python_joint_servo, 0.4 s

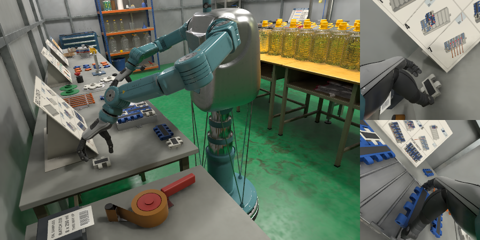R joints 61 56 -71 115 37 -64 47, 503 -231 926, 5 -8 -100, 96 27 3, 96, tips 15 -20 118, 21 112 121, 4 110 124. L joints 81 57 -95 87 48 -49 62, 582 369 901, 0 0 -100, -98 -22 0, 72, tips 15 -4 125, 21 -90 125, 4 -90 126. Torso joints 338. Base. Camera 390 1154 1365, -13 -89 -43, -98 18 -8
right.servo_j([1.072, 0.971, -1.242, 2.009, 0.653, -1.115, 0.820])
right.gripper.move(0.096)
right.move_thumb(0.015, -0.020, 0.118)
right.move_index(0.021, 0.112, 0.121)
right.move_middle(0.004, 0.110, 0.124)
left.servo_j([1.413, 0.990, -1.663, 1.523, 0.843, -0.860, 1.084])
left.gripper.move(0.072)
left.move_thumb(0.015, -0.004, 0.125)
left.move_index(0.021, -0.090, 0.125)
left.move_middle(0.004, -0.090, 0.126)
torso.move(0.338)
base.move(0.000, 0.000, 0.000)

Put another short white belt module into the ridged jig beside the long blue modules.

right.servo_j([1.066, 0.733, -1.262, 2.115, 0.521, -1.405, 1.010])
right.move_thumb(0.014, -0.016, 0.120)
right.move_index(0.021, 0.104, 0.124)
right.move_middle(0.004, 0.105, 0.124)
left.servo_j([1.413, 0.990, -1.663, 1.524, 0.843, -0.860, 1.085])
